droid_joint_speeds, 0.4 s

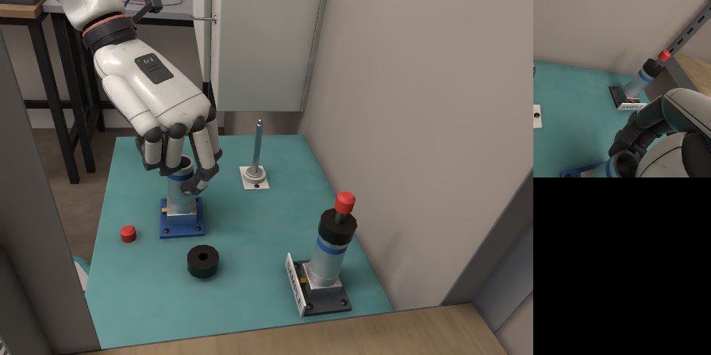R joints 10 -6 117 -33 41 26, 578 -123 97, 1 1 -100, 84 -54 0, 31, tips 21 40 176, 34 93 178, 9 93 178, -14 61 80, -31 60 72. Torso joints 385. Camera 663 -579 450, 8 79 -61, 99 -2 11

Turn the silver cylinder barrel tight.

[-0.32, 0.24, -0.25, -0.92, 0.93, 1.42, 0.88, -0.002, -0.002, 0.000, 0.000, 0.000, 0.000, 0.000, 0.000, 0.000, 0.000, 0.000, 0.000, 0.000, 0.000, 0.000, 0.000]
